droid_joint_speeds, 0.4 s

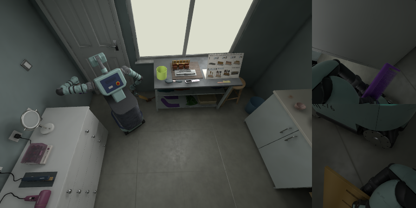R joints 19 42 -47 78 54 -72 -16, 199 -357 216, -42 -66 -62, -1 68 -73, 0, tips 12 33 105, 16 45 105, 4 45 105. L joints 67 100 -50 125 148 -116 -124, 412 350 634, 6 -24 -97, 91 -38 15, 0, tips 13 -31 104, 18 -41 105, 3 -42 105. Torso joints 9. Base. Camera -1147 208 1996, 47 -32 -82, -61 -80 -4

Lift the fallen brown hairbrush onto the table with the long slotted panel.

[-0.07, 0.21, -0.05, 0.08, 0.22, 0.20, -0.59, 1.00, 0.000, 0.000, 0.000, 0.000, 0.000, 0.000, 0.000, 0.000, 0.000, 0.00, 0.00, 0.00, 0.00, 0.00, 0.00, 0.00, 1.00, 0.000, 0.000, 0.000, 0.000, 0.000, 0.000, 0.000, 0.000, 0.000, 0.000, 0.000, 0.000, 0.000]
